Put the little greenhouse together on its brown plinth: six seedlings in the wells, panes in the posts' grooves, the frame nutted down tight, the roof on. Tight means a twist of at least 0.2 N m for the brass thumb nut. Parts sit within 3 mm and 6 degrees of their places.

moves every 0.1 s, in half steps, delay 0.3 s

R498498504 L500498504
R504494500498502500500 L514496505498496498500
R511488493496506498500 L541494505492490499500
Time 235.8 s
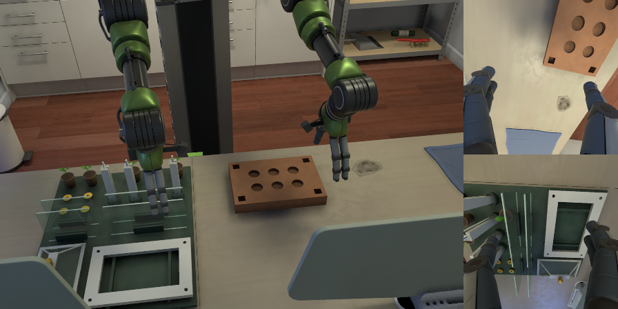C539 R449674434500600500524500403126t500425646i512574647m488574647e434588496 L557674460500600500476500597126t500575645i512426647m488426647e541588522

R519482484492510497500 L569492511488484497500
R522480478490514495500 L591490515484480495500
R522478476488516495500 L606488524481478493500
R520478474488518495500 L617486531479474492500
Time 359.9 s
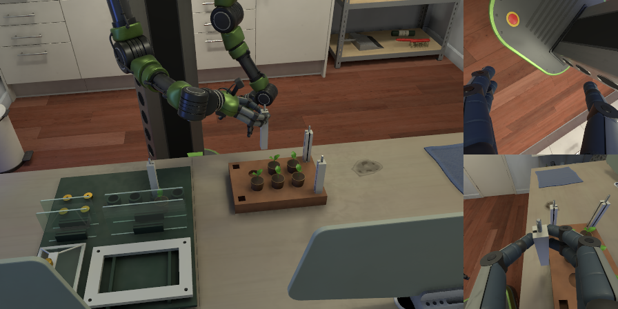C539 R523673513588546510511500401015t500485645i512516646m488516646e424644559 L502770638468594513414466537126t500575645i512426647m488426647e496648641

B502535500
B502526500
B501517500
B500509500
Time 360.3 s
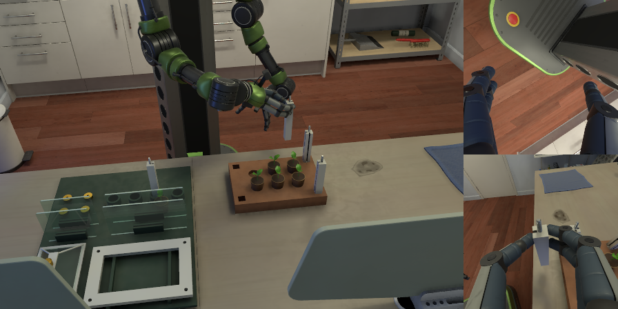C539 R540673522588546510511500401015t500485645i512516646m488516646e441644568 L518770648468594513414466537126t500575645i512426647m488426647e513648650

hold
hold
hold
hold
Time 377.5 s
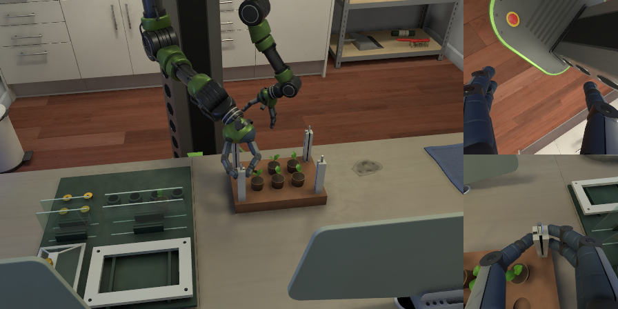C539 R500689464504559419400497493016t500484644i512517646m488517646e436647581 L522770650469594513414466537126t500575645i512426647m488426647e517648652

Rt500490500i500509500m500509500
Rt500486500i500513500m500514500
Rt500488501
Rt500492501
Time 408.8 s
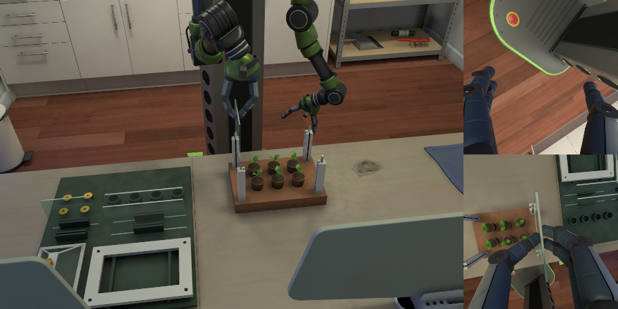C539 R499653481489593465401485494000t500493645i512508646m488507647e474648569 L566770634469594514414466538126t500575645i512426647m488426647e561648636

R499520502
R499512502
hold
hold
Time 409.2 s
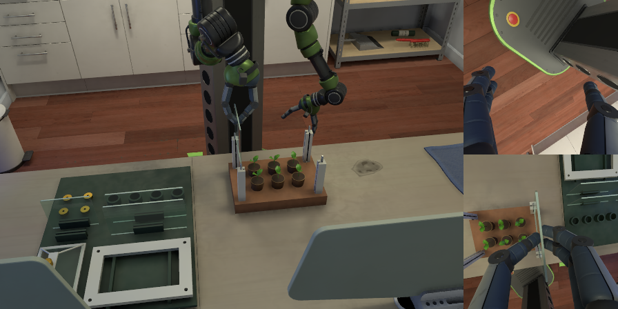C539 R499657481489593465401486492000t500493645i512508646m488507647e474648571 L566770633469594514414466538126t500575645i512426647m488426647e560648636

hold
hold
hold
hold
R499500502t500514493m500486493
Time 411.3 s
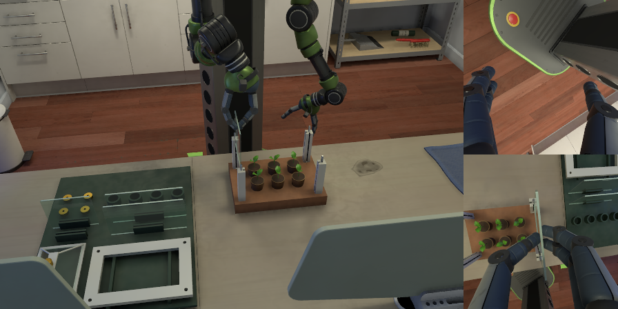C539 R499661481489593465401486492000t500493645i512507646m488507647e473648574 L566770634469594514414466538126t500575645i512426647m488426647e561648636

hold
R500500502
hold
R500498502
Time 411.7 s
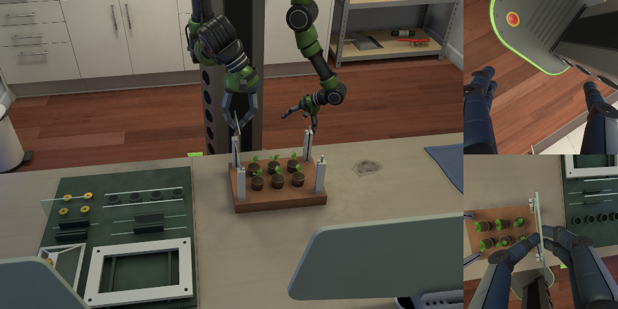C539 R499661481489593465401486492000t500493645i512507646m488507647e473648573 L566770634469594514414466538126t500575645i512426647m488426647e561648636

R499490502
R499484502
R498484500
hold
hold
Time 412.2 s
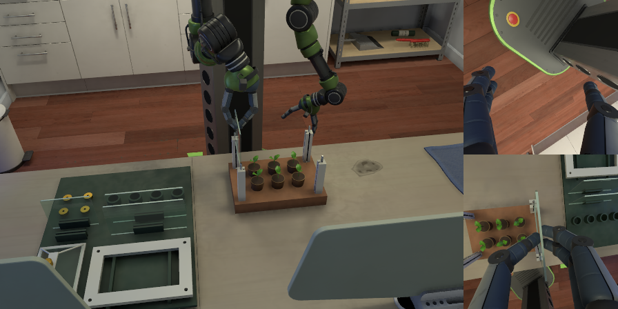C539 R499660481489593465401486492000t500493645i512508646m488507647e473648573 L566770634469594514414466538126t500575645i512426647m488426647e561648636

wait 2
R500500502500498500500
R500502502
R500504502
R500506502
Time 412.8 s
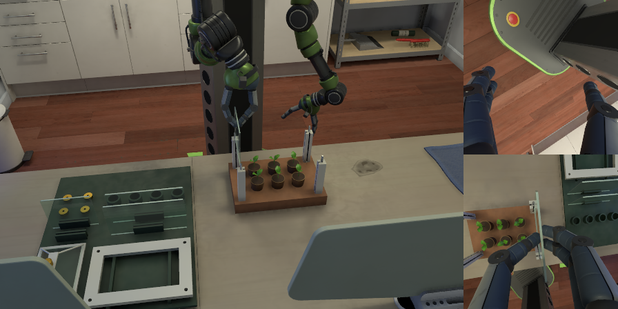C539 R499659481489593465401486492000t500493645i512508646m488507647e473648572 L566770634469594514414466538126t500575645i512426647m488426647e560648636

R500506502
R499506502
R499506502
R498508500
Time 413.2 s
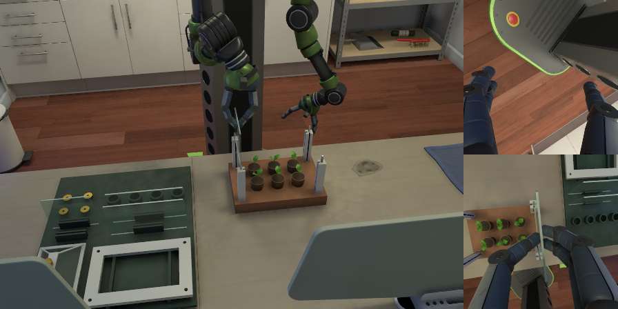C539 R499660481490593465401486491000t500493645i512508646m488507647e473648572 L566770634469594514414466538126t500575645i512426647m488426647e560648636

R500506500
R500504502
hold
hold
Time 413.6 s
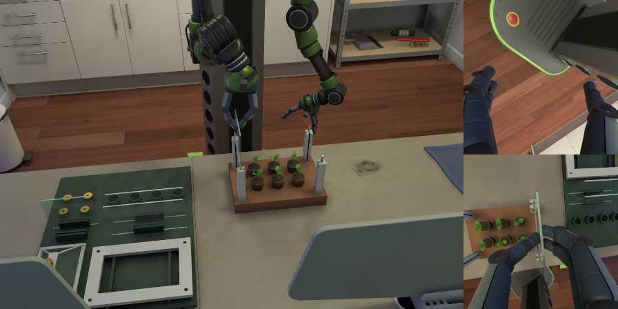C539 R499661481490593465401486491000t500493645i512508646m488507647e473648573 L566770634469594514414466538126t500575645i512426647m488426647e560648636

R499498502
hold
R499496502
R499488502
R499482502
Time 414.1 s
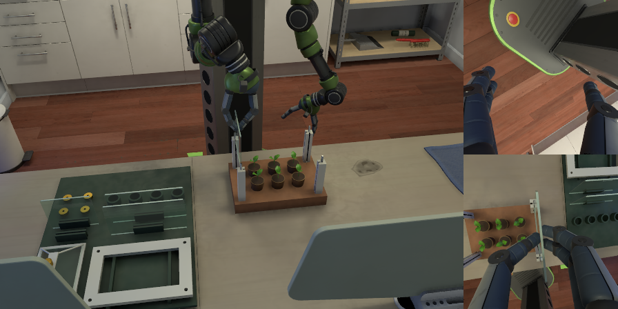C539 R499661481490593465401486491000t500493645i512508646m488507647e473648573 L566770634469594514414466538126t500575645i512426647m488426647e560648636

R498482500
hold
hold
R500498502
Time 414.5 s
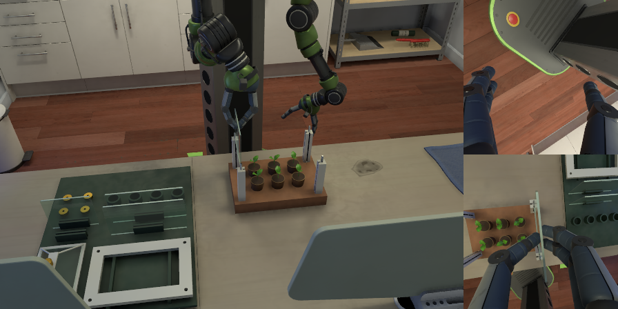C539 R499659481490593465401486491000t500493645i512508646m488507647e473648572 L566770634469594514414466538126t500575645i512426647m488426647e561648636

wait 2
R499498502502500491500
R498498500505500480500
R498498499505500478500
hold
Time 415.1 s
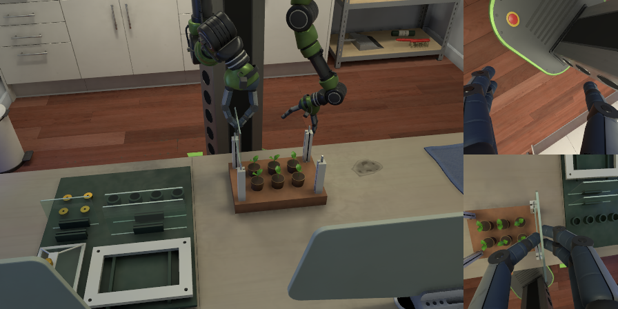C539 R499659481490593465401486491000t500493645i512508646m488507647e473648572 L566770634469594514414466538126t500575645i512426647m488426647e561648636

hold
hold
hold
R499498502503500495500
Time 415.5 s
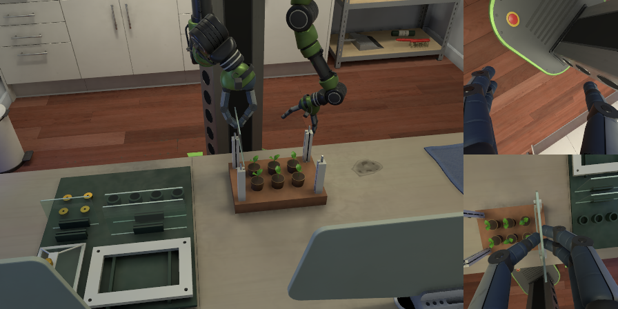C539 R499659480499595468400496491000t500493645i512508646m488507647e473648572 L566770634469594514414466538126t500575645i512426647m488426647e561648636

R499498502502498491500
R498500500502498491500
hold
hold
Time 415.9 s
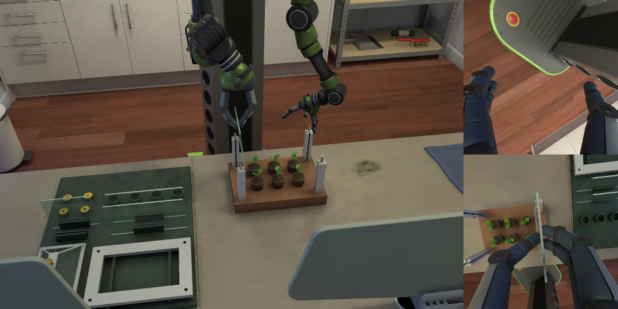C539 R499659481502595468400499491000t500493645i512508646m488507647e473648571 L566770634469594514414466538126t500575645i512426647m488426647e561648636

hold
R500498502500500508500
R499498502500502516500
R499498502500500516500
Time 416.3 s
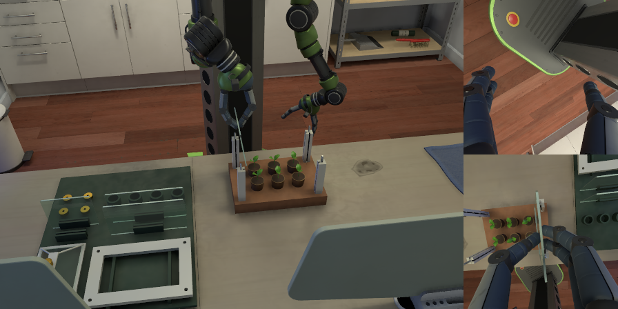C539 R499659480504595469400501490000t500493645i512508646m488507647e473648571 L566770634469594514414466538126t500575645i512426647m488426647e560648636

R499498502
hold
hold
hold
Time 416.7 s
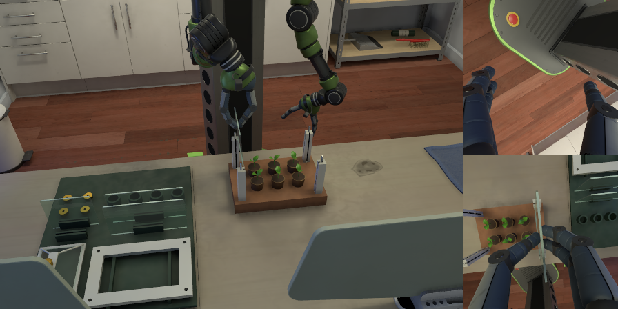C539 R499659480496595469401493490000t500493645i512508646m488507647e473648570 L566770634469594514414466538126t500575645i512426647m488426647e560648636

R500498502499500502500
R500498502499500506500
hold
hold
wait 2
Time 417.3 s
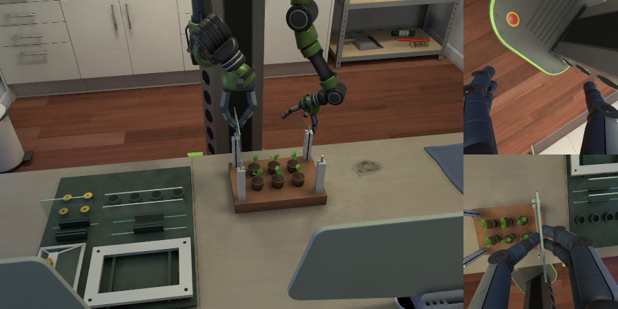C539 R499659480494595469401491490000t500493645i512508646m488507647e474648570 L566770634469594514414466538126t500575645i512426647m488426647e560648636

R499498502499502502500
hold
hold
R500500502500500502500
hold
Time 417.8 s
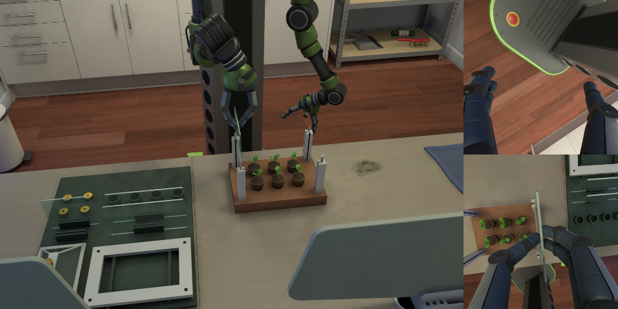C539 R498659480493595469401489491000t500493645i512508646m488507647e474648570 L566770634469594514414466538126t500575645i512426647m488426647e561648636

hold
R499498502t500513494i500488495
hold
hold
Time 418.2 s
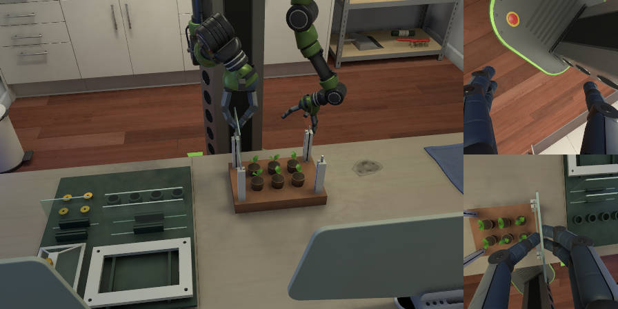C539 R499659480491595469401488491000t500493645i512508646m488507647e474648570 L566770634469594514414466538126t500575645i512426647m488426647e561648636

R497500503
R496502501
R496504501
R498506500
R499506502
R499508502
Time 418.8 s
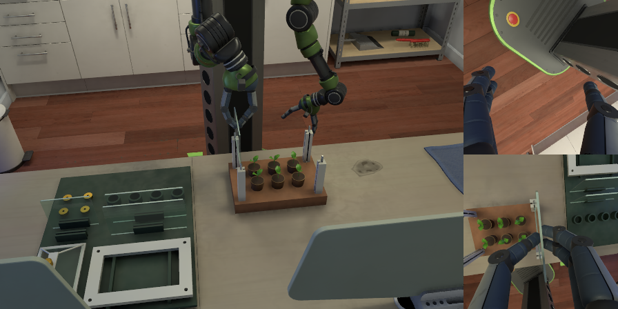C539 R498659480491595469401488491000t500493645i512508646m488507647e474648570 L566770634469594514414466538126t500575645i512426647m488426647e561648636

R499508502
R500506502
hold
hold
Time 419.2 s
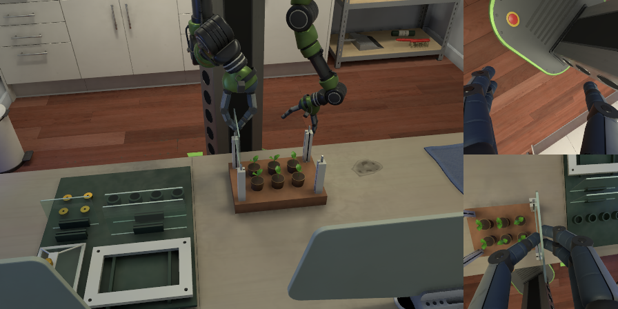C539 R498661480491595469401488491000t500493645i512508646m488507647e474648571 L566770634469594514414466538126t500575645i512426647m488426647e561648636

hold
R499488502
R499480502
hold
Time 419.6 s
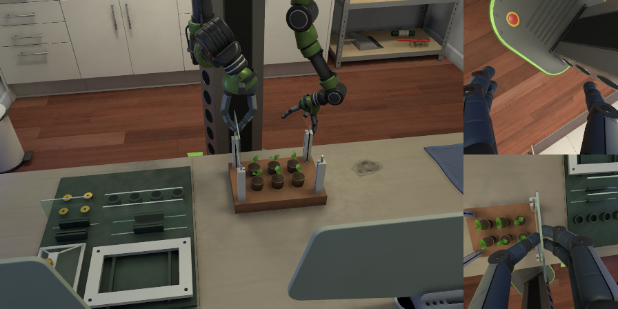C539 R498662480491595469401488491000t500493645i512507646m488507647e474648571 L566770634469594514414466538126t500575645i512426647m488426647e560648636

hold
R499496502
hold
hold
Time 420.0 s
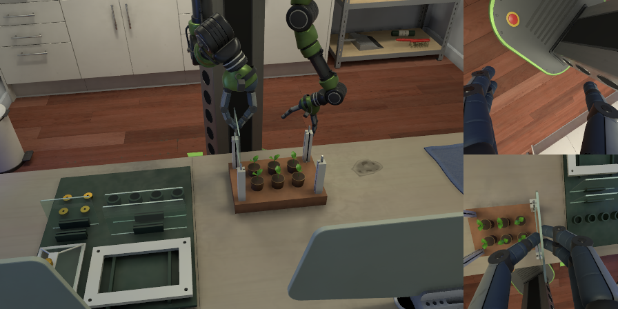C539 R498659480491595469401488491000t500493645i512507646m488507647e474648570 L566770634469594514414466538126t500575645i512426647m488426647e561648636

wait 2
R500500502
R500502502
R500504502
R500504502
R500506502
R499506502
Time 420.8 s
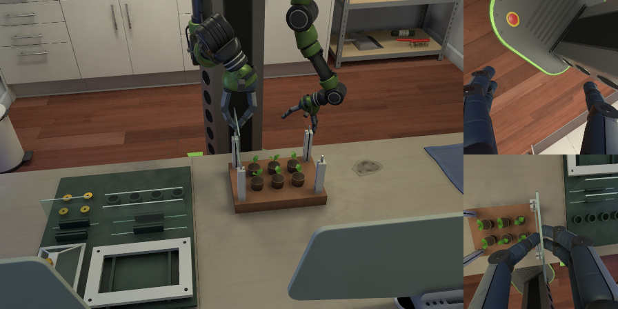C539 R498659480491595469401488491000t500493645i512507646m488507647e474648570 L566770634469594514414466538126t500575645i512426647m488426647e561648636

R499508502
R499506502
R499498502i500487494m500487495
hold
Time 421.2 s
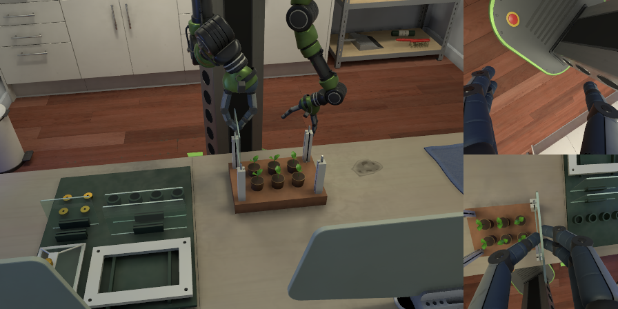C539 R498661480491595469401488491000t500493645i512508646m488506647e474648571 L566770634469594514414466538126t500575645i512426647m488426647e561648636

hold
hold
hold
hold
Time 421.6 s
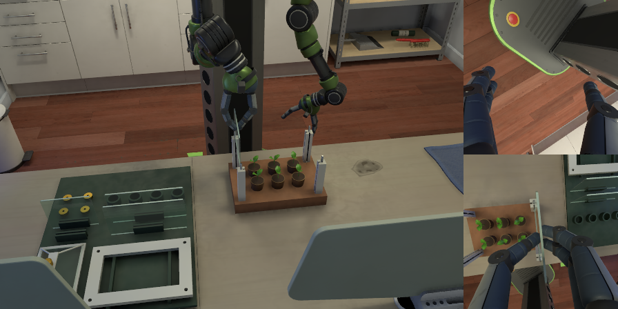C539 R498660480491595469401488491000t500493645i512507646m488506647e474648570 L566770634469594514414466538126t500575645i512426647m488426647e561648636

R500492502
R500486502
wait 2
R499496502
hold
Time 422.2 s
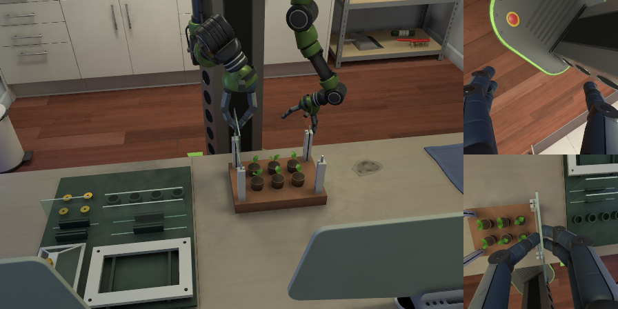C539 R498659480491595469401488491000t500492645i512507646m488507647e474648570 L566770634469594514414466538126t500575645i512426647m488426647e560648636

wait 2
R500500502502500500500
R500500502502500501500
hold
R500500502502500501500
hold
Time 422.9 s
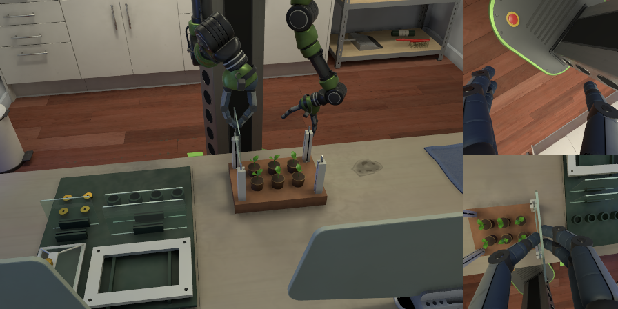C539 R498659480491595469401488491000t500492645i512507646m488507647e474648569 L566770634469594514414466538126t500575645i512426647m488426647e560648636

hold
hold
hold
R499500502500502500500
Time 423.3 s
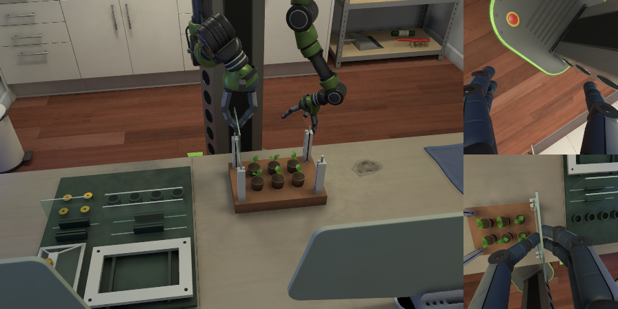C539 R498659480491595471401487491000t500492645i512507646m488507647e474648568 L566770634469594514414466538126t500575645i512426647m488426647e560648636

hold
R499502502
R500504502
R500506502
R499508502
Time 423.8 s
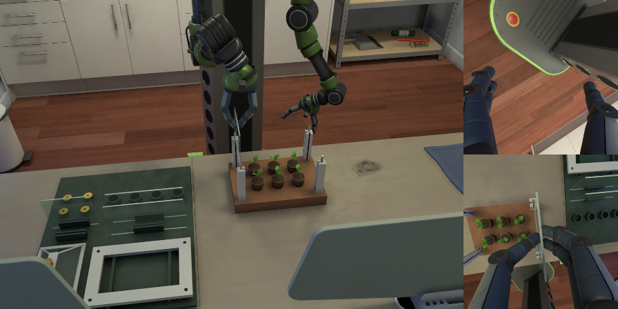C539 R498659480490595471401487492000t500492645i512507646m488507647e474648569 L566770634469594514414466538126t500575645i512426647m488426647e560648636

R499508502
R499508502
R499498502
hold
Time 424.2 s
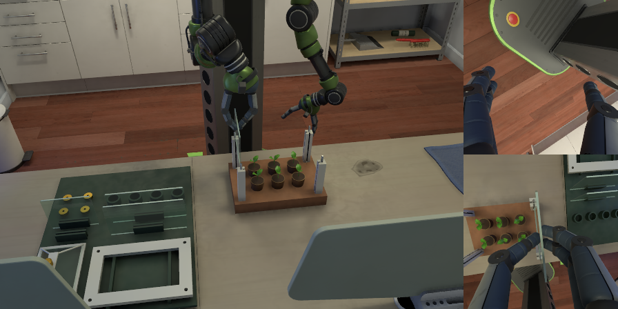C539 R498661480490595471401487492000t500493645i512507646m488506647e474648569 L566770634469594514414466538126t500575645i512426647m488426647e561648636

hold
hold
hold
hold
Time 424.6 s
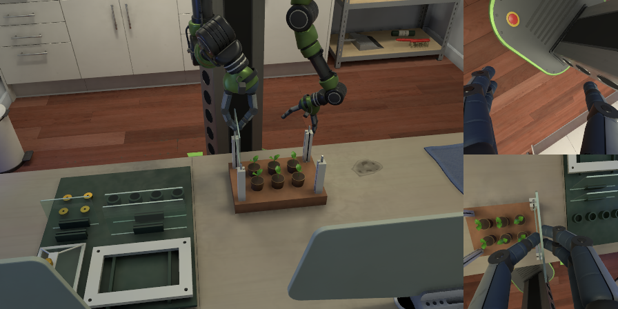C539 R498661480490595471401487492000t500492645i512507646m488506647e474648569 L566770633469594514414466538126t500575645i512426647m488426647e561648636

hold
R499496502
R498494500
R498494500
hold
R499498502
R499502502
R499504502
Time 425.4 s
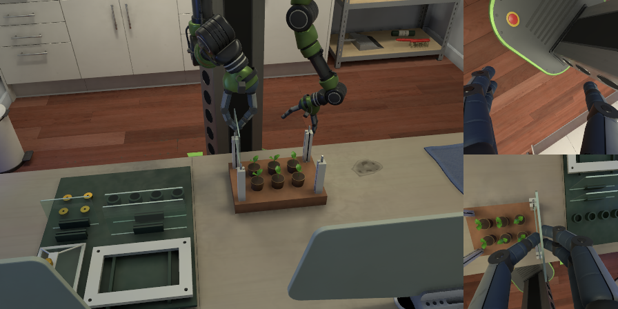C539 R498660480490595471401487492000t500492645i512507646m488507647e474648569 L566770634469594514414466538126t500575645i512426647m488426647e560648636

R499506502
R499508502t500513494i500488494m500486493
R499508502
R500506502
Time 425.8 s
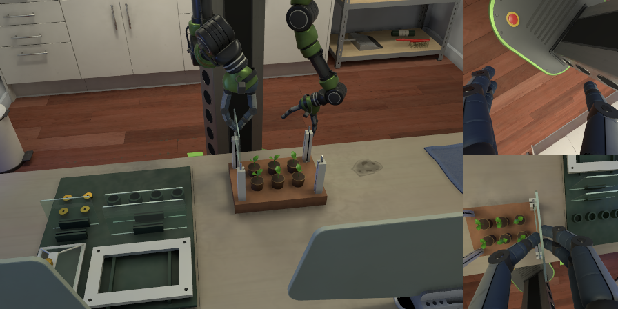C539 R498661480490595471401487492000t500492645i512507646m488507647e474648569 L566770634469594514414466538126t500575645i512426647m488426647e560648636

hold
hold
hold
R499486502
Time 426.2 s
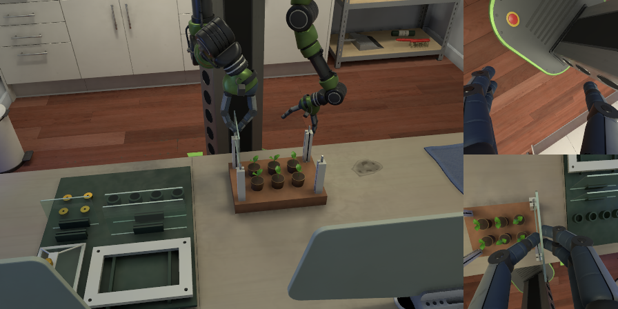C539 R498662480490595471401487492000t500492645i512507646m488506647e474648570 L566770634469594514414466538126t500575645i512426647m488426647e560648636

R499476502
R499476502
hold
hold
hold
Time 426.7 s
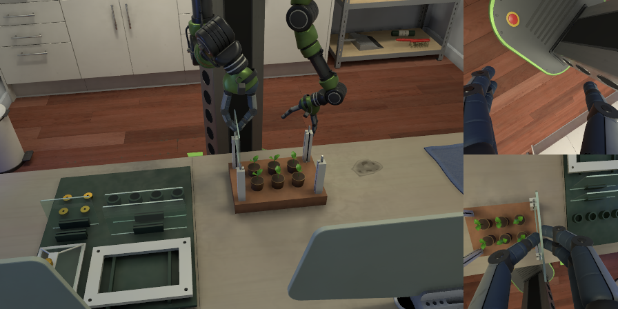C539 R498660480490595471401487492000t500492645i512507646m488506647e474648569 L566770634469594514414466538126t500575645i512426647m488426647e560648636

hold
hold
hold
hold
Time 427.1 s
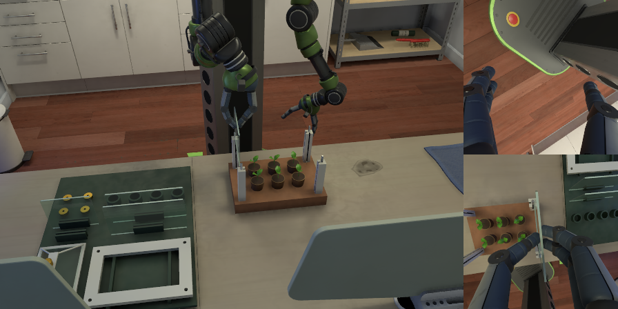C539 R498659480490595471401487492000t500492645i512507646m488506647e474648568 L566770634469594514414466538126t500575645i512426647m488426647e561648636

R500498502498500500500
R501498504
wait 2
R501500504
hold
